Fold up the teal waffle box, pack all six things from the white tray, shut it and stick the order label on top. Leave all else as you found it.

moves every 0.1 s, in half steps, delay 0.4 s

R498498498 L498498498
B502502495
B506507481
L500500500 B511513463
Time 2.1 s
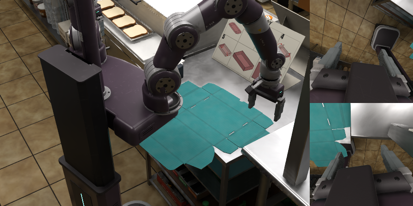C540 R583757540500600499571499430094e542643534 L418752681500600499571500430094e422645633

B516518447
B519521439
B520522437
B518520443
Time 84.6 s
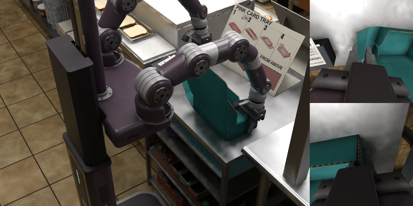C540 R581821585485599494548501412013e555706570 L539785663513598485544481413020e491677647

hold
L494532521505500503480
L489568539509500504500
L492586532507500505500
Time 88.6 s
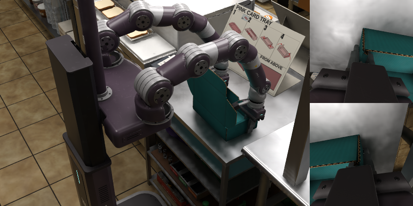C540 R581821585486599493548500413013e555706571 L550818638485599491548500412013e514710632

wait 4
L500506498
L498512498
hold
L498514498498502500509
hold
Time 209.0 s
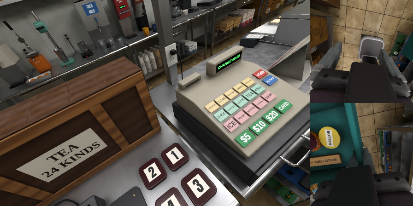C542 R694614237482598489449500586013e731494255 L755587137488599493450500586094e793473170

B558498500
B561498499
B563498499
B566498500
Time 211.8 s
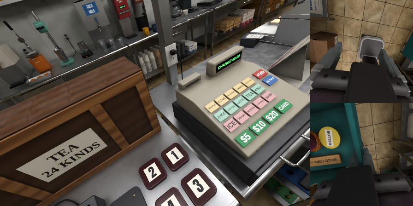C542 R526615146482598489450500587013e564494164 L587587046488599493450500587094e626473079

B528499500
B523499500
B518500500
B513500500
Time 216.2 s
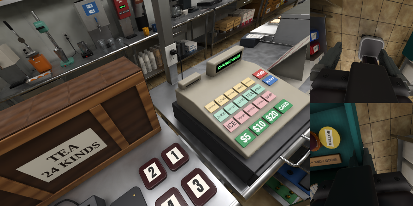C542 R331615042482598489450501587013e369494060 L391587000488599493451500587094e431473000

B540499500
B536499500
B532499500
B527499500
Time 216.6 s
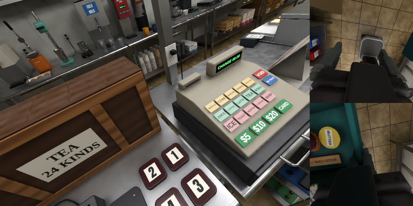C542 R310615031482598489451501587013e345494047 L369587000488599493451500587094e407473000

B522499500
B517500500
B512500500
B507500500
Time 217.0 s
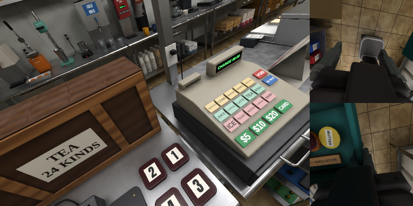C542 R298615024482598489451500587013e333494041 L357587000488599493451500587094e395473000

B504500499
B504500496
B508500490
B515499483
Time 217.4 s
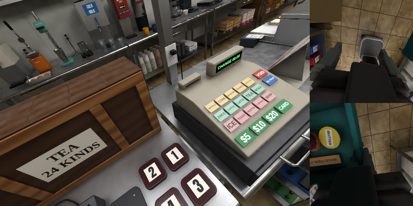C542 R293615022482598489451500587013e328494038 L352587000488599493451500587094e390473000

B521499476
B527499469
B532499463
B537499457
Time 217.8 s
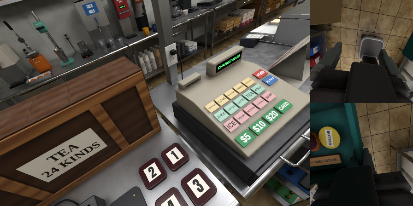C542 R291614023481598490453500588013e326494038 L348586000487599494453500588094e385473000

B542498451
B547498445
B551497441
B555497436
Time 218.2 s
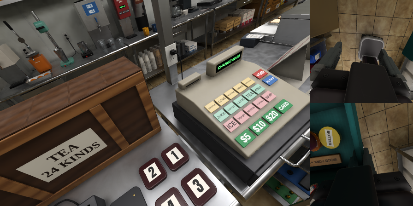C542 R279614029481598492463500593013e316494040 L325587000487599495463500593094e366473000

B559496431
B563496427
B566496425
B568495422
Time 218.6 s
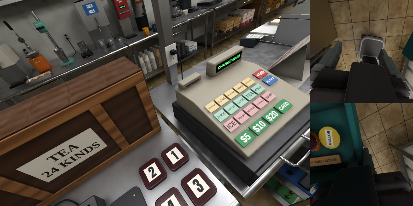C542 R264614040479598495479500598013e302494045 L290587000486599497479500598094e335473000

B570495419
R498496502496500501500 B572495416
B573494415
B574494415
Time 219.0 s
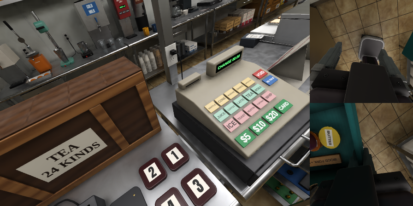C542 R246614058479598500501500600013e285494055 L247587000486599500501500600094e295473000

B574494415
B573494414
B573494415
R502494500 B572495417
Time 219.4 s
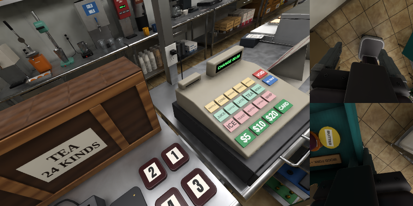C542 R232614083480598505525501597013e269494071 L204587000487599504526500597094e252473000

B570495419
B568495421
B565495424
B562496428
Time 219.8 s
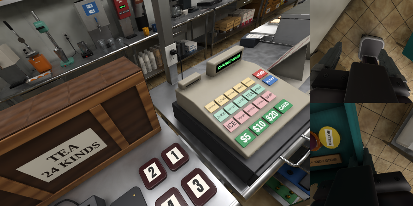C542 R225614108481598509546501589013e260494085 L173587003488599506546500589094e224473000

B559496432
B556497436
B551497440
B547498445
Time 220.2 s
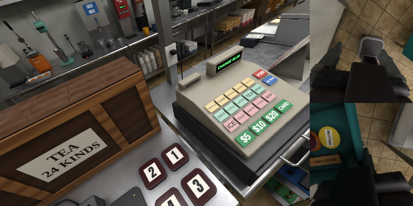C542 R224614137484598513567501574013e251494108 L147587048490599509567500574094e189473023

B542498451
B537498457
B532499463
B527500470
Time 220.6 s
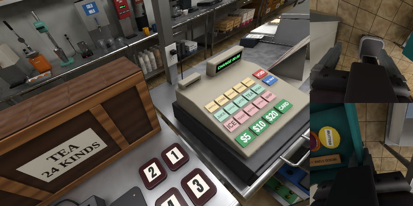C542 R228614157487598516579501561013e249494124 L136587084492599511579500561094e173473051

B521500476
B515499483
B509500489
hold
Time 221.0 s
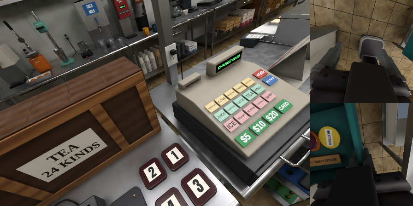C542 R232615170489598517585501552013e250494134 L133587107493599512586500552094e165473070

B504500499
B508500501
B515500500
B521500500
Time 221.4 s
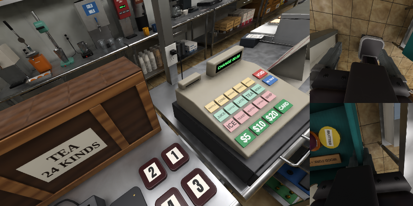C542 R234615173489598518587501549013e250494137 L132587114493599512587500548094e163473076

B527500500
B532500500
B538500500
B543500500
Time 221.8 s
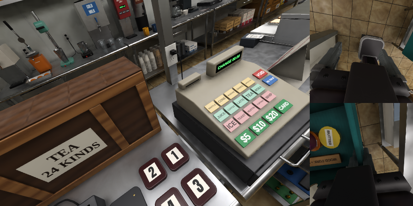C542 R231614178489598518587501549013e247494142 L130586118493599512587500548094e160473082

B548500500
B552500499
B557500499
B561500500
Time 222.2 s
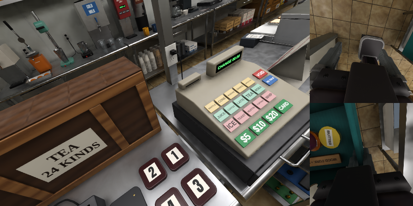C542 R223614191489598518587501549013e239494156 L122587132493599512587500549094e153473095

B564500500
B566500500
B569500500
B571500500
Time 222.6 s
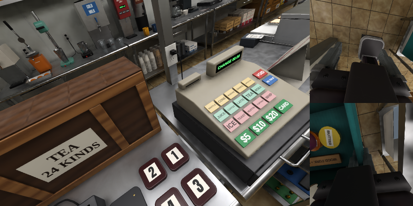C542 R212614212489598518587501549013e228494177 L111587153493599512588500548094e141473116

B572500499
B573500499
B574500500
B574500500
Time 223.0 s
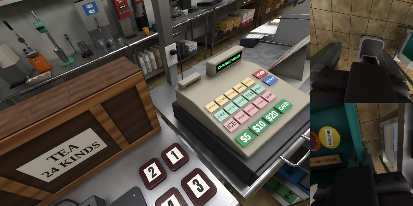C542 R198614237489598518587501549013e214494202 L096587178493599512588500548094e127473141

B573500499
B572500499
B570500500
B568500500
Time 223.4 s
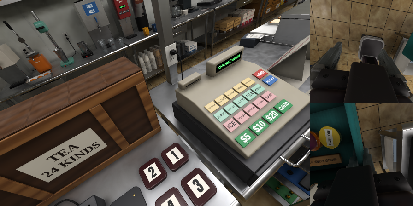C542 R184614261489598518587501549013e202494222 L083587202493599512588500548094e116473162

B566500500
B563500499
B559499499
B555500500
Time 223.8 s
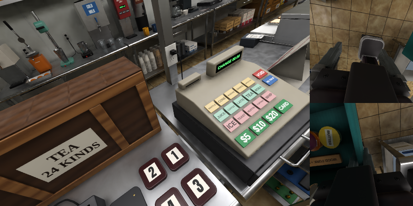C542 R168615290489598518587501548013e184494255 L067587232493599512588500548094e097473194

B551500500
B547500500
B542500500
B536500500
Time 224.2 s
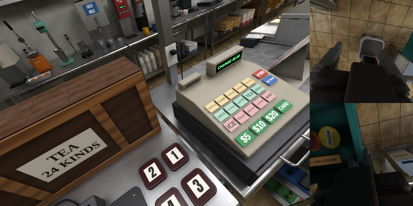C542 R156615313489598518588501548013e172494277 L055587254493599512588500548094e085473217

B531500500
B525500500
B519500500
B513500500
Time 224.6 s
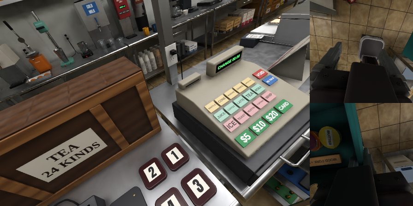C542 R148615327489598518588501548013e165494289 L047587269493599512588500548094e078473229

B507500500
hold
hold
hold
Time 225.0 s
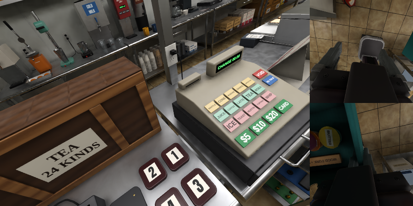C542 R143615336489598518588501548013e159494300 L042587278493599512588500548094e072473240

hold
hold
hold
hold
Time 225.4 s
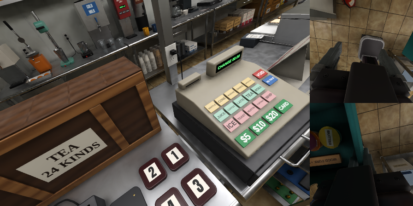C542 R143614336489598518588501548013e159494301 L042587278493599512588500548094e072473240

hold
R502496498
B505500495
B513501487
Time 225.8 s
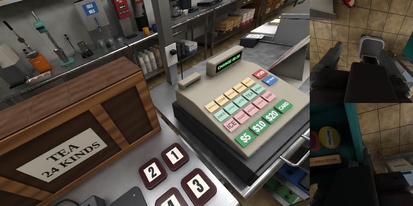C542 R143615337489598518588501548013e159494301 L041587278493599512588500548094e072473241

B523501477
B532501467
B540502458
B547502450
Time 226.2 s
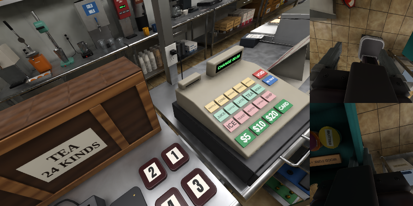C542 R144614337489598518588501547013e159494302 L042586280493599513589500547094e071473244

B554501443
B560501438
B565501433
B568501430
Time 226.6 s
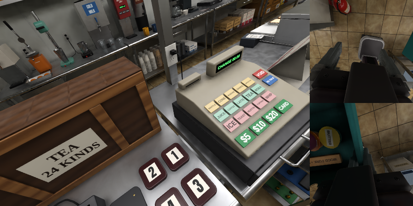C542 R148615348491598519592501538013e159494310 L040587302495599513593500538094e067473258

B570500428
B570500427
B569500428
B566501431
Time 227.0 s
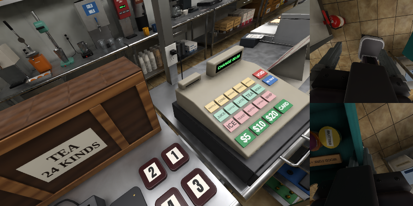C542 R157614367495598520598501520013e162494326 L043587342497599514598500520094e061473292

B563501435
B558501440
B552501446
B545501453
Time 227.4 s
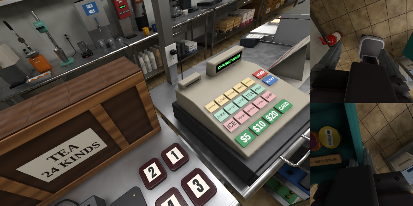C542 R173615387499598521600501499013e168494346 L055587386500599514600500499094e063473334

B537501462
B528501471
B518501480
B509501490
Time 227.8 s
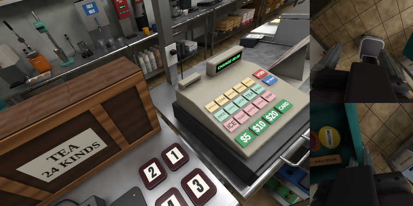C542 R190615401503598520598501481013e179494362 L074587422503599513598500480094e073473373

B505500494
B510500490
B519500481
B528499471
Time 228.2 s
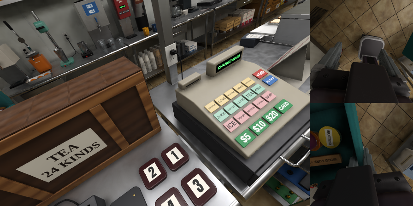C542 R196615405504598520597501474013e182494367 L082587433503599513597500474094e078473384

B536498461
B544498453
B551498446
B557497440
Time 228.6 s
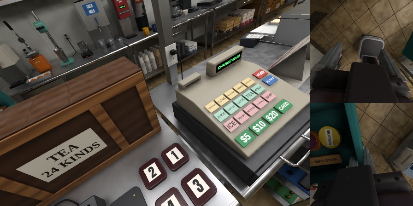C542 R200614405506598521596501471013e185494369 L087586438504599514595500470094e081473389

B562496434
B566496430
B568495428
B569495427
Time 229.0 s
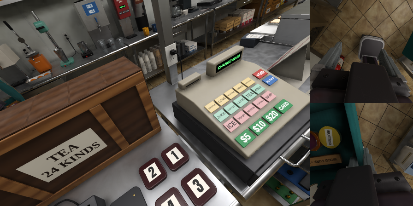C542 R219614413509598519589501455013e199494380 L113587464506599512589500455094e100473418

B569495426
B568495428
B565496431
B561496435
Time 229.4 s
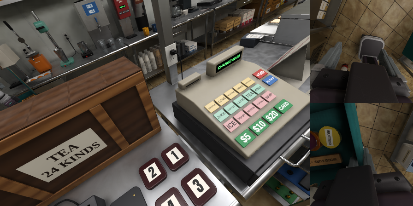C542 R241615417512598517580501440013e213494386 L146587486508599511579500439094e121473440

B556497440
B550497447
B543498455
B535498463
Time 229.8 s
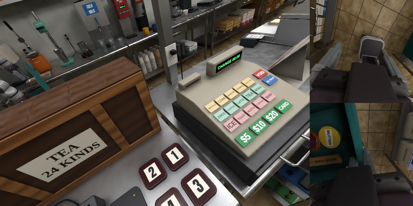C542 R267615416515598514565501424013e233494392 L189587503510599509565500424094e154473463

B526499472
B517500481
B508500491
B503500498
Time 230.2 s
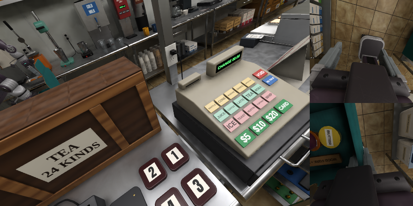C542 R285615412517598512553501415013e248494393 L220587510511599507553500415094e182473476

B504500501
B508500500
B512500500
B515500500
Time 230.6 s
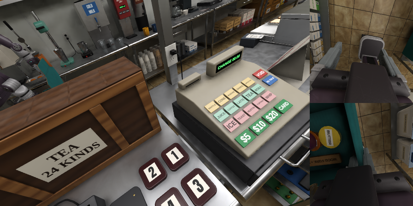C542 R290615410518598511549501413013e254494393 L230587511512599507549500413094e193473480

B519500500
B523501500
B526501500
B529500500
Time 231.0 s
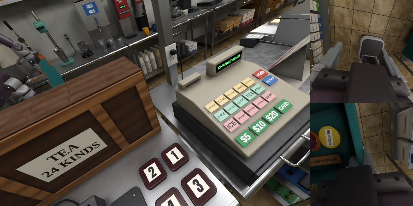C542 R294615412518598511549501413013e258494396 L234587513512599507549500413094e197473482

B533500500
B537500500
B540500500
B543500500
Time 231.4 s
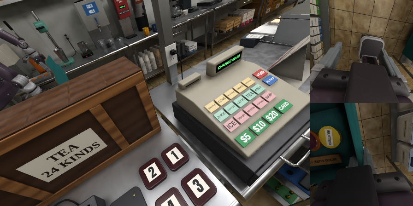C542 R303615417518598511549501413013e268494401 L243587519512599507549500413094e206473488

B546501500
B549501500
B551500500
B554500500
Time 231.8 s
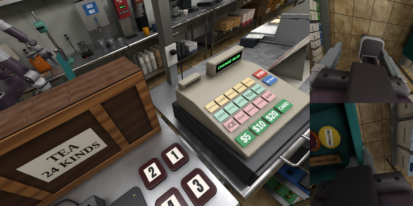C542 R318615426518598511549501413013e282494409 L258587527512599507549500413094e221473496

B557501500
B560501500
B562500500
B563500500
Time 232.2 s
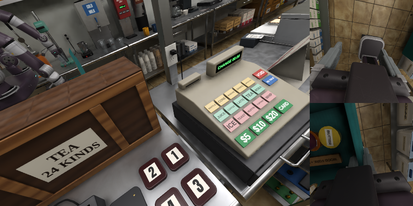C542 R333615435518598511549501413013e296494417 L274587536512599507549500413094e234473504

B565500500
B568501500
B570501499
B571500499
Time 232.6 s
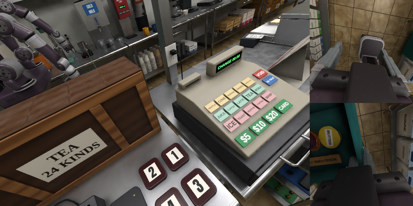C542 R359615450518598511549501413013e323494433 L299587551512599507549500413094e262473520

B572500500
B573501500
B574501500
B575500500
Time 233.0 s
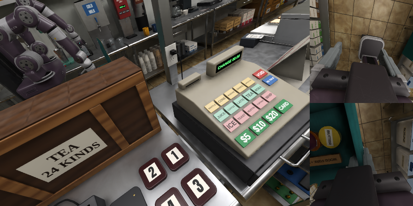C542 R384615464518598511549501413013e348494448 L324587565512599507549500413094e287473534

B576500500
B576501500
B576501500
B576501500
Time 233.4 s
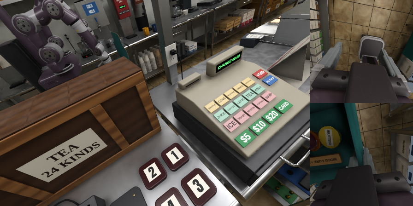C542 R411615480518598511549501413013e375494463 L351587581512599507549500413094e314473550

B576500500
B576500500
B576501499
B575501499
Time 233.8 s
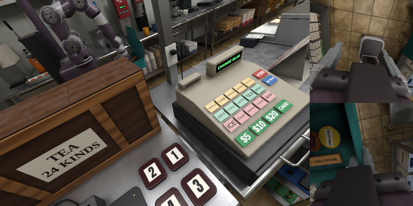C542 R435615494518598511549501413013e396494476 L376587595512599507549500413094e335473562

B574500500
B573500500
B572501500
B570501500
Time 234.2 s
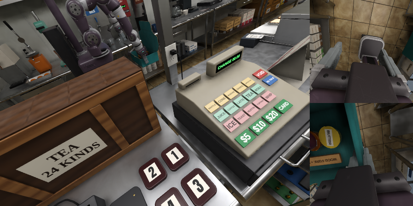C542 R467615512518598511549501413013e431494496 L407587613512599507549500413094e370473582

B569501500
B567500500
B565500500
B563500500
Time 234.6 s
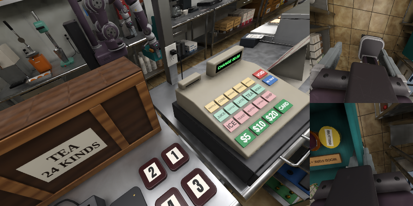C542 R490615525518598511549501413013e451494507 L430587626512599507549500413094e390473594

B561501500
B559501500
B557500500
B554500500
